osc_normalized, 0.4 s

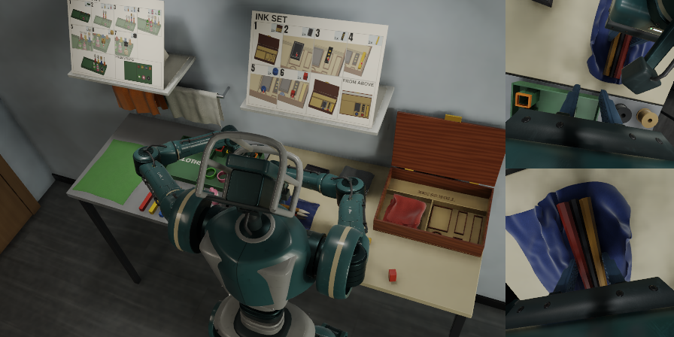R 399 132 15, 0 1 -100, 100 -1 0, 44. L 454 259 92, -1 -21 -98, -100 0 0, 36. Base. Camera -568 -419 1512, 56 36 -75, 39 -91 -15

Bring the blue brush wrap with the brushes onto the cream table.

[0.000, 0.000, 0.000, 0.000, 0.000, 0.000, -0.07, 0.000, 0.000, 0.000, 0.000, 0.000, 0.000, 0.35, 0.000, 0.000, 0.000]
